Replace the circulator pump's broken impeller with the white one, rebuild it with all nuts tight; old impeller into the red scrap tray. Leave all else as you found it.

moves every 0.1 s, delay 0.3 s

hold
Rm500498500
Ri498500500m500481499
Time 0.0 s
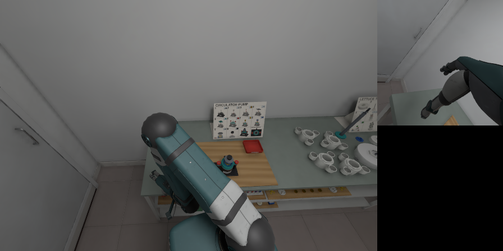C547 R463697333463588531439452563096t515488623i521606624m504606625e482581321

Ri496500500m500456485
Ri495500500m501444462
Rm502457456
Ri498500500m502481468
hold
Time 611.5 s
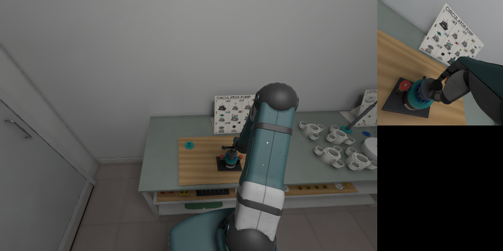C547 R569702388500600501529499596018t517524624i515569625m507545576e557565333

Rt483509500i515492500
Rt492510500i507491499
Rt504514499i498488497
Rt512516498i492484495
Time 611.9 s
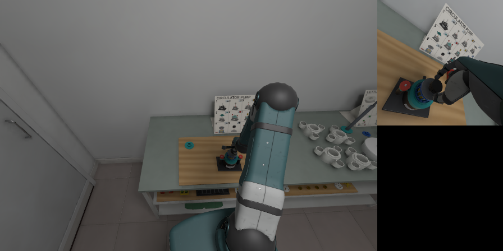C547 R569702388500600501529500596017t503524624i528568625m507545576e557565333

Rt515511499i492487496
hold
Rt514510499i492488496
Rt514511497i492488495
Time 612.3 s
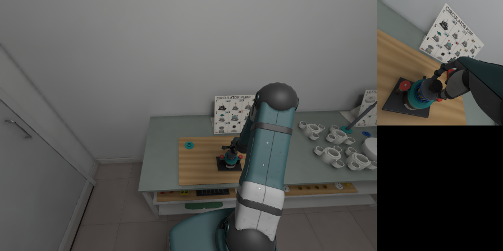C547 R569702388500600500529500596004t499534624i531560624m507545576e557565333

Rt514512496i491487494
Rt515514495i492487494
Rt515515495i493486494
Ri494485495
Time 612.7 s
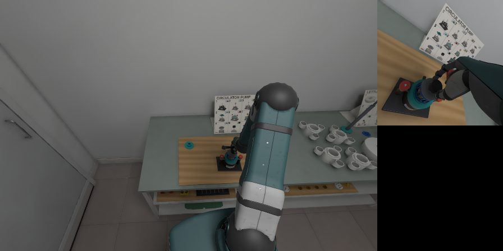C547 R569702388500600501529500596009t504530625i527563625m507545576e557565333

Rt511518494
Rt505500499i496501500
Rt503498499i499503500
Rt501496500i499505500
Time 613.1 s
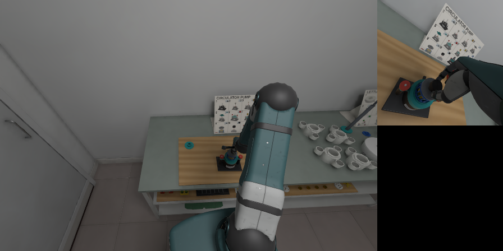C547 R569702388500600501529500596014t513526625i517566625m507545576e557565333

Rt499497500i502503500
Rt491499500i508501500
Rt485504500i515496500
Rt482508500i516492500
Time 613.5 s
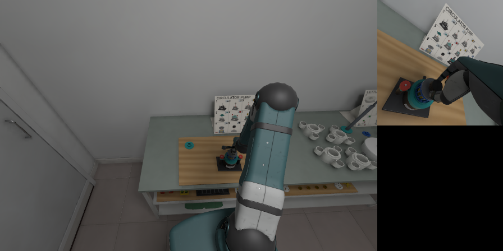C547 R569702388500600501529500596019t516523624i515570625m507545576e557565333

Rt488509500i511491500
Rt499512499i502489498
Rt509515498i494486496
Rt513516498i491484495
